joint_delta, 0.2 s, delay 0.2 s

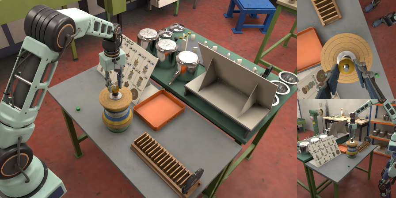R joints 4 34 20 93 -13 55 127, 548 92 279, 0 0 -100, -95 30 0, 39. Torso joints 434. Base. Camera -34 -514 1046, 57 40 -71, 61 -79 4

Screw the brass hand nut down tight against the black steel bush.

R448492427503545490740491 B500500500
